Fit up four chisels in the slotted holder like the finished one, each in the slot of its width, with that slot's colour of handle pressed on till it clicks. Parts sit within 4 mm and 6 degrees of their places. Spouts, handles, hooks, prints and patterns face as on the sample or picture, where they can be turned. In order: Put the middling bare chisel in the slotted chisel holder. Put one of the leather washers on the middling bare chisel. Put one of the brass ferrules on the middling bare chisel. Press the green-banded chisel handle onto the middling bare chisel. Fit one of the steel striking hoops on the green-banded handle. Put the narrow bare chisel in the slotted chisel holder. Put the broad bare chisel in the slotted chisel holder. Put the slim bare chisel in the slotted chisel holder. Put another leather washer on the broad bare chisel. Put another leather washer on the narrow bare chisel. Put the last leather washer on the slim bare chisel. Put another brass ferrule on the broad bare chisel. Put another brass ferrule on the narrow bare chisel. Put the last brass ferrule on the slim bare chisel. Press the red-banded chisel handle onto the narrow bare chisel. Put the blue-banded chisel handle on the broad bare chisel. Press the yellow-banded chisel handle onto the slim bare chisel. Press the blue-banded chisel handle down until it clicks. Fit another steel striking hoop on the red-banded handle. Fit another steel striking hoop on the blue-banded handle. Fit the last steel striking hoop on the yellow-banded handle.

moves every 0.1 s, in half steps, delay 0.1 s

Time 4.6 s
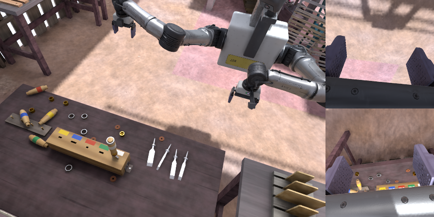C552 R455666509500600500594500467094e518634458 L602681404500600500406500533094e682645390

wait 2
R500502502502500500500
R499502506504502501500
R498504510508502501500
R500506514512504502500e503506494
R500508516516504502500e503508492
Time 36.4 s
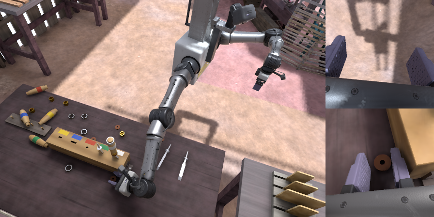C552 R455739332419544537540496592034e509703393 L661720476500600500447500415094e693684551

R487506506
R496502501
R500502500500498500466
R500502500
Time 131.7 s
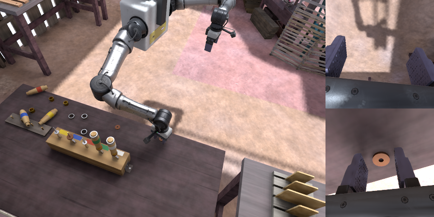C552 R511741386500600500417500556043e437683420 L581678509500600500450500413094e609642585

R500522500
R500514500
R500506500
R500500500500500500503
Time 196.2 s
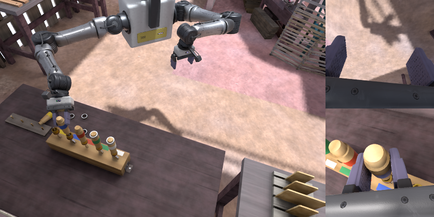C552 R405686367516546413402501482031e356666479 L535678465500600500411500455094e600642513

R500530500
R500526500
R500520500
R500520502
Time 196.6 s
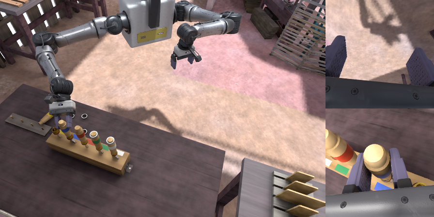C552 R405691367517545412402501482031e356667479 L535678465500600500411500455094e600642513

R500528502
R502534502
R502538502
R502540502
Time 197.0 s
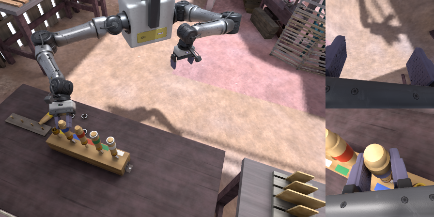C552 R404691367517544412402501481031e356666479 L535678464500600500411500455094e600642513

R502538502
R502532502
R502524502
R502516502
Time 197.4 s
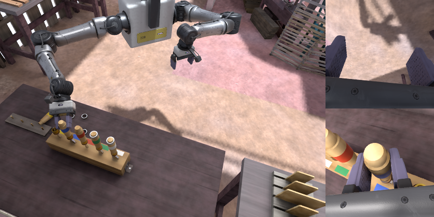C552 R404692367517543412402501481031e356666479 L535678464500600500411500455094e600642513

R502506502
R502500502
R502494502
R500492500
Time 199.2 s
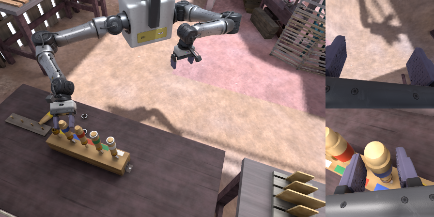C552 R405692368516543411402500482047e356666479 L535678465500600500411500455094e600642513

R496490524500500500503
R489482543
R481484554500504500500e481434542
R471500556504508501500e483440544
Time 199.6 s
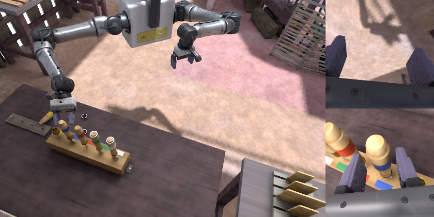C552 R403689374516543411402500482047e353655485 L535678465500600500411500455094e600642513

R459522552506514499503e488452539
R443546556510522498500e490456539
R428560562512528498500e490464539
R419570566514532498500e490470539
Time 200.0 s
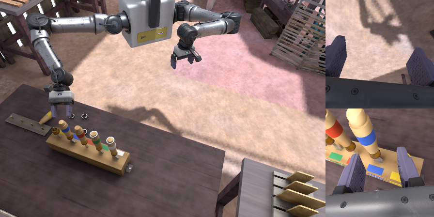C552 R394695385506547412400501494050e351647493 L535678465500600500411500455094e600642513

R417572568516532499500e493474533
R416572570517532497500e493480533
R416572572517532497500
R416572572514534498500
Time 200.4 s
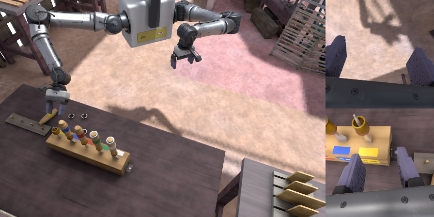C552 R377709399487556418401503517050e349642500 L535678465500600500411500455094e600642513

R418570570516532499500
R427564564514530498500
R436556557512526498500
R455540542508518499500
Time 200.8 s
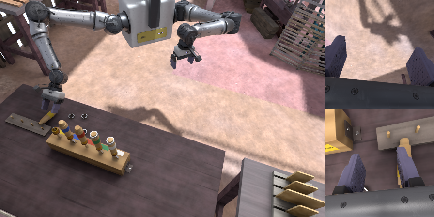C552 R361723413471564429408501538050e349640503 L535678465500600500411500455094e600642513

R472524526506512501500
R486510510
hold
hold
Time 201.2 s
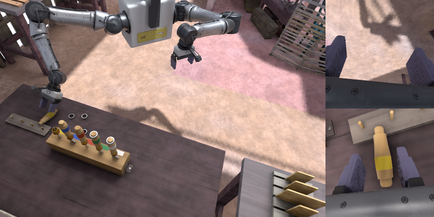C552 R355728418466567433411500545050e349640503 L535678465500600500411500455094e600642513

hold
R500510498
R499520494
R497530491
R495534491500500498500
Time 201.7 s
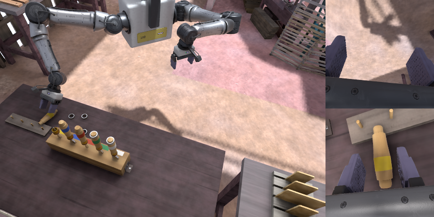C552 R355730417466567433411500545050e349643501 L535678465500600500411500455094e600642513

R495538491
R495536491
R497532491
R497526493
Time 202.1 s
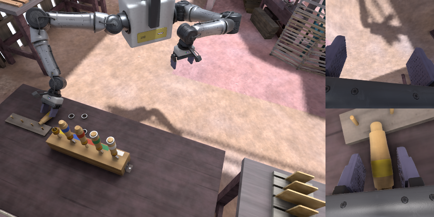C552 R354738415467567434411500545050e349648498 L535678465500600500411500455094e600642513

hold
hold
R500500500
R500500500500500500460
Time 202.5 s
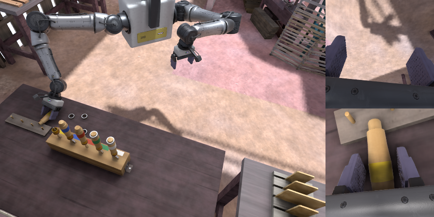C552 R354740415467567434411500545050e349649497 L535678465500600500411500455094e600642513

R500500500500500500460
R500500500500500500460
hold
R500500500500500500460
hold
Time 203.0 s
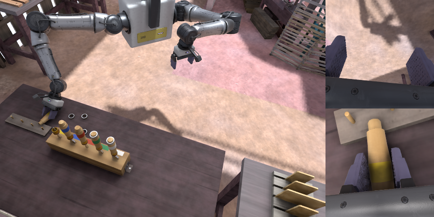C552 R354740415467567434411500545033e349649497 L535678465500600500411500455094e600642513

hold
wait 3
R502488502
R503472507e498484516
R507456507501502496500e496476526
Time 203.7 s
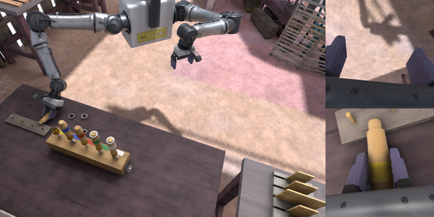C552 R354738415467567434411500545032e349647498 L535678465500600500411500455094e600642513

R509448505499508492500
R515454494499516480500
R519460481501526470500
R523462469501536458500
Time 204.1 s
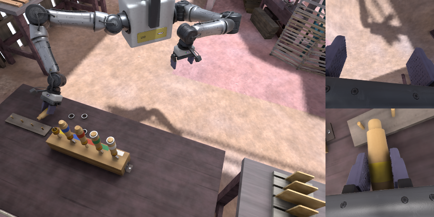C552 R357729414469571437417512554032e349643502 L535678465500600500411500455094e600642513

R528456464500542449500
R530454460498544445500
R531452458500546445500
R533452459500546445500
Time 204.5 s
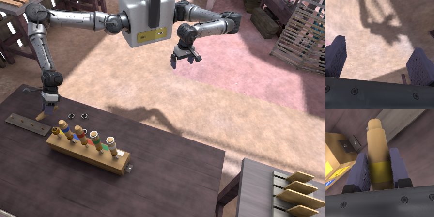C552 R363719407479581445447537576032e349643500 L535678465500600500411500455094e600642513

R533452459501546443500e498526490
R532452461499548443500
R532450461498548445500
R535450459500546445500
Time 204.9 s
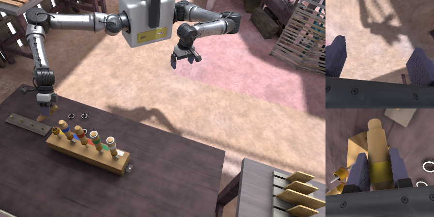C552 R370709398495586449492550586032e349648497 L535678465500600500411500455094e600642513

R535450457500546445500
R533450457498546445500
R531448456498546445500
R531448458499546443500
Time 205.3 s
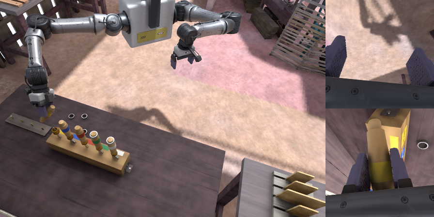C552 R377699390512585448539544581032e350653492 L535678465500600500411500455094e600642513

R533448457501546443500
R533448457500546445500
R531448456498546447500
R527452460498542451500
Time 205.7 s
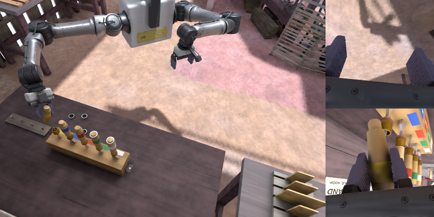C552 R383688381526577442576521561032e352658487 L535678465500600500411500455094e600642513

R524462465499536457500
R518480474501526468500
R511500483501518480500
R505516493500508490500
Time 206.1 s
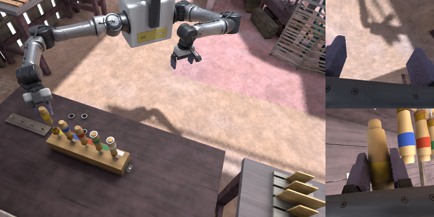C552 R387683375532570436590500544032e354660484 L535678465500600500411500455094e600642513

R500524498
R500518500
hold
R500500500500502500500
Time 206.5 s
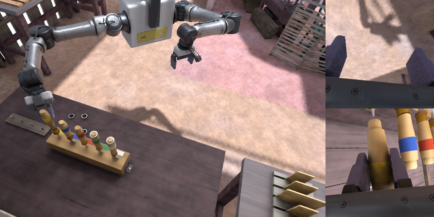C552 R387687375532569436590499544032e354660484 L535678465500600500411500455094e600642513

hold
hold
R500504500
R500510500
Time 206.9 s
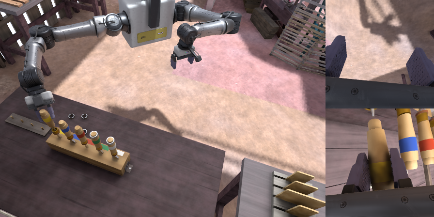C552 R387687375531570435590499543032e353660484 L535678465500600500411500455094e600642513

R500514500
R500516500
R500524500
R500530500
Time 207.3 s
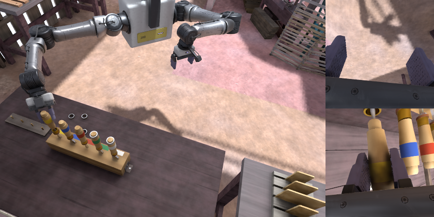C552 R387691375531570435590499543032e353660484 L535678465500600500411500455094e600642513

R500532502
R500530502
R500526502
R500520502
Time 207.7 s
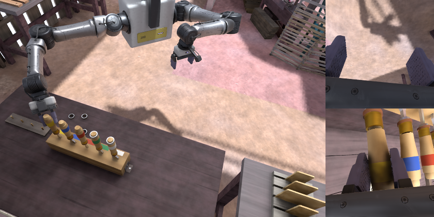C552 R387696375532569435590499543032e353661484 L535678465500600500411500455094e600642513

R500520502
R499526504
R501532504
R501536504
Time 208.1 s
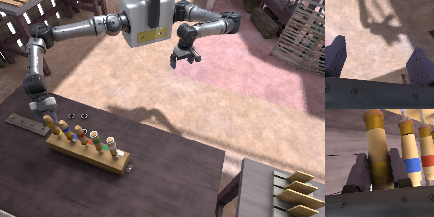C552 R387697375532568434590499543032e353660485 L535678464500600500411500455094e600642513

R503538505
hold
R503532505
R503524505
R504514503
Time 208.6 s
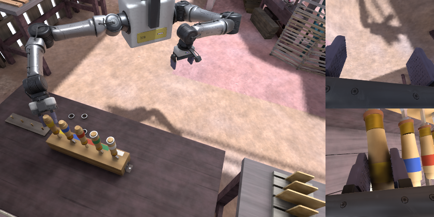C552 R387697375533567433590499543032e353660485 L535678464500600500411500455094e600642513

R504506503
R502498502
R500492500
R500490500
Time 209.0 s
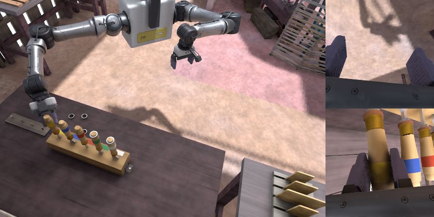C552 R387697375531569435590499543032e353661484 L535678465500600500411500455094e600642513

hold
hold
hold
R500504502498500500500
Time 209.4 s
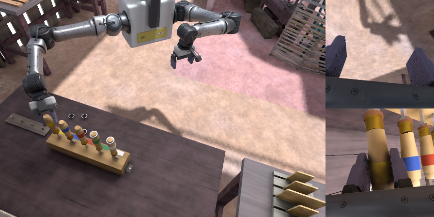C552 R387696375531569435590499543032e353661484 L535678465500600500411500455094e600642513

R500508502496500499515
hold
R500502500
hold
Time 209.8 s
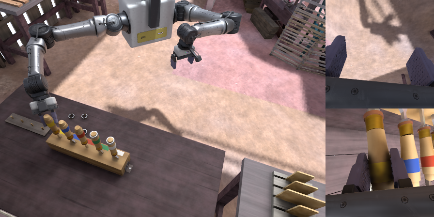C552 R387697375531568434590500543032e353660485 L535678465500600500411500455094e600642513

hold
hold
hold
hold
R500488500
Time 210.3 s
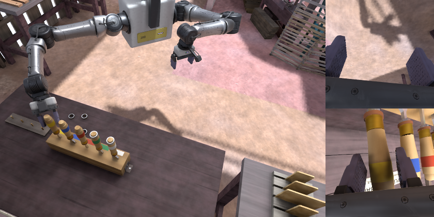C552 R387697375531568434590500543047e353660485 L535678465500600500411500455094e600642513

R500470500
R498442502
R498424502500500502487
R500422500504500503500
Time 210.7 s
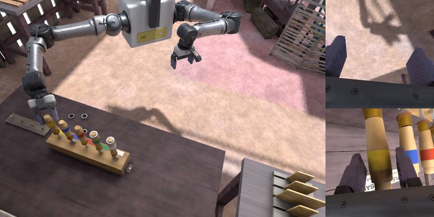C552 R387689375531568434590500543047e353659485 L535678465500600500411500455094e600642513

R505432495508500503500
R509456481517500509500
R515478468528500514500
R527496460544500519500e592550379
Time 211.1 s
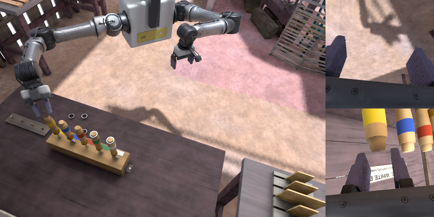C552 R388677373528575440590501543034e359666475 L535678465500600500411500455094e600642513

R537502459553500522500
R549504471558500527500
R552512488558500529500
R552516504553500526500
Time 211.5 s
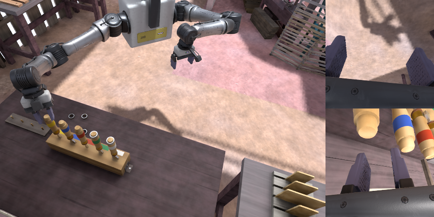C552 R395677367515595472590499543034e383667451 L535678465500600500411500455094e600642513

R545518511543500521500
R532514513530500515500
R521508509519500509500
R509504505509500505500
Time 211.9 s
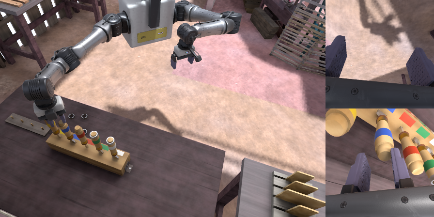C552 R403680369502600498590499543034e395664444 L535678465500600500411500455094e600642513

hold
hold
hold
R500510500
R500520500
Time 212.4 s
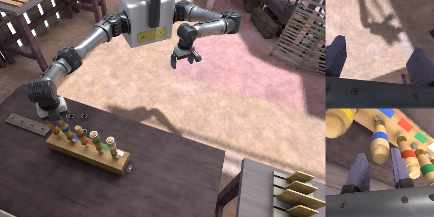C552 R404680369500600501590499543034e395664444 L535678465500600500411500455094e600642513

R500526500
R500524500
R500514500
hold
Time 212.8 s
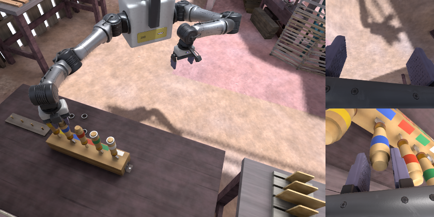C552 R404685369500600501590499543034e394667445 L535678465500600500411500455094e600642513

hold
R500500500500500500466
hold
hold
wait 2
